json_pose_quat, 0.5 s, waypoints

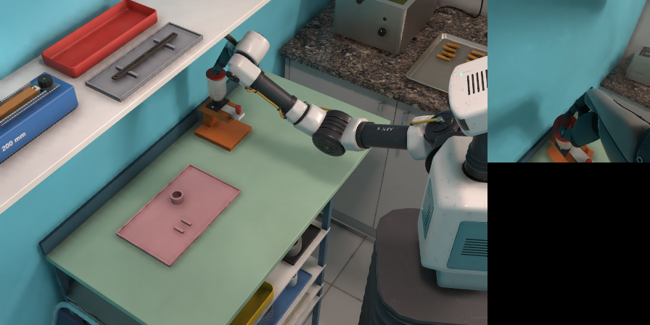R 614 -561 1157, 58 -3 -81, -6 -100 -1, 8, tips 16 29 125, 16 59 126, 6 45 63, -10 43 56, -22 41 51. Base. Camera 333 899 2244, 10 -70 -71, -99 -12 -2
{"arm": {"position": [0.614, -0.561, 1.157], "rotation": [0.005, 0.951, -0.031, 0.307], "gripper": 0.008, "thumb": [0.016, 0.029, 0.125], "index": [0.016, 0.059, 0.126], "middle": [0.006, 0.045, 0.063], "ring": [-0.010, 0.043, 0.056], "little": [-0.022, 0.041, 0.051]}, "base": [0.000, 0.000, 0.000]}

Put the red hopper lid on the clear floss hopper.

{"arm": {"position": [0.615, -0.561, 1.149], "gripper": 0.000, "thumb": [0.017, 0.044, 0.120], "index": [0.018, 0.045, 0.121], "ring": [-0.010, 0.042, 0.056], "little": [-0.021, 0.041, 0.051]}}
